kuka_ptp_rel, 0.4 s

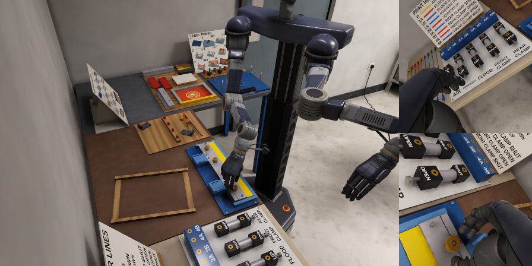R joints -36 34 -15 61 -18 -66 46, 513 132 74, 0 -1 -100, 99 13 0, 34, tips 15 22 124, 23 72 125, 6 72 125, -10 41 66, -22 40 59. L joints 26 87 90 72 -54 -107 -116, 401 560 273, 0 0 -100, -92 38 0, 96, tips 15 12 123, 21 -106 124, 4 -106 125, -13 -107 122, -28 -104 102. Torso joints 734. Base. Camera 1257 632 1014, -58 -55 -60, -68 73 -1

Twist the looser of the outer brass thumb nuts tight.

R: PTP_REL {A1 6.75, A2 -1.71, A3 -3.02, A4 3.71, A5 13.91, A6 6.26, A7 -23.99}
R: GRIP(32.7)
R: SET_thumb({thumb_x 0.0, thumb_y -2.0, thumb_z 0.0})
